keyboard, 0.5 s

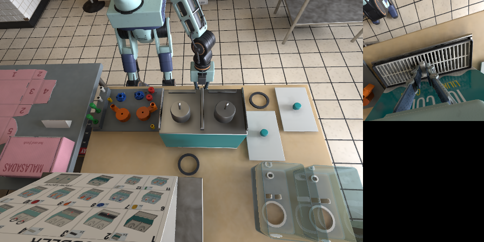R 41 719 459, -1 99 -13, 100 0 -5, 16. Base. Camera 780, -7 91 41, 100 7 0

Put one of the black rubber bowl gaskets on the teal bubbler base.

> d1 r9 z51
